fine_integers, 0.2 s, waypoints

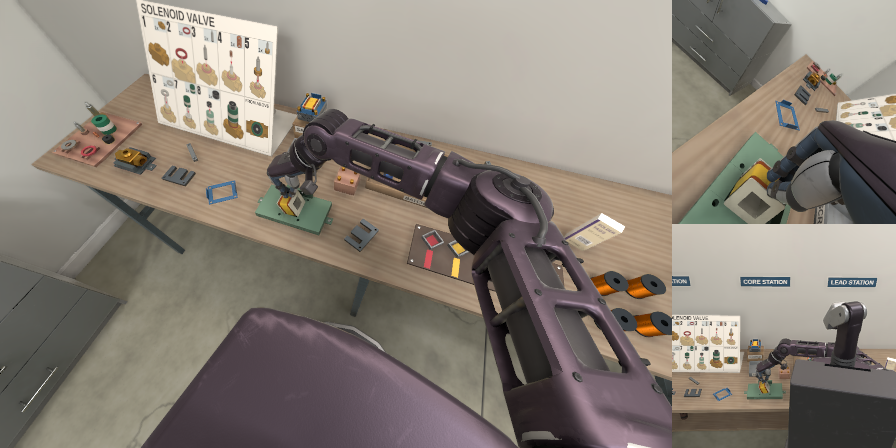R 342 308 775, 0 -1 -100, -22 98 -1, 0, tips 13 32 105, 20 43 106, 6 45 105, -8 34 56, -18 33 50. Base. Camera 107 35 1234, 42 26 -87, 53 -85 0
34173,30773,77514,3503,-31216,97,0,1282,3243,10452,1995,4308,10584,552,4463,10526,-813,3353,5566,-1822,3327,5045,0,0,0

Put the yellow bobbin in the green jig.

33591,28456,78494,4888,-30748,154,4974,1284,524,10467,2064,7247,10609,560,7147,10541,-817,3342,5584,-1813,3328,5054,1,1,0
